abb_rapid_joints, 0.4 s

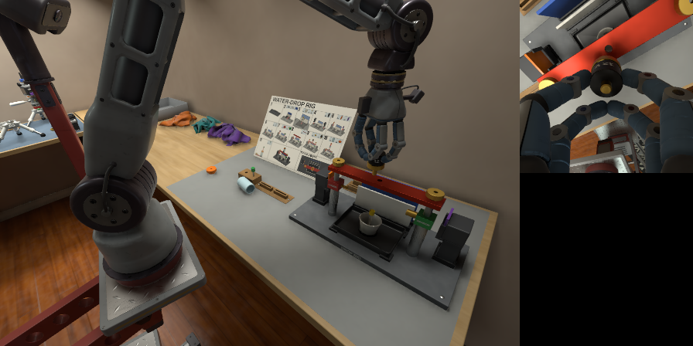R joints 21 22 94 0 64 86, 820 -198 1031, 1 0 -100, -29 -96 0, 27, tips 18 -21 146, 18 22 146, -18 7 141, -18 -5 141. Torso joints 353. Base. Camera 355 -488 1291, 42 75 -52, 85 -52 -6
MoveAbsJ [21.0,22.1,93.7,0.3,63.7,86.0], vmax, fine, tool0;
g_MoveTo 27.4;
Set_thumb [18.5,-21.4,146.3];
Set_index [18.4,22.0,146.3];
Set_middle [-18.4,6.7,141.4];
Set_ring [-18.4,-5.2,140.9];
Set_torso [352.9];
Set_base [0.0,0.0,0.0];

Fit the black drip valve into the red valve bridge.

MoveAbsJ [21.1,22.5,94.5,-0.2,62.3,85.9], vmax, fine, tool0;
g_MoveTo 12.6;
Set_thumb [18.5,-4.3,140.0];
Set_index [18.4,-3.6,136.0];
Set_middle [-18.4,-1.2,137.6];
Set_ring [-18.4,1.8,137.4];
Set_base [-0.2,0.1,0.0];
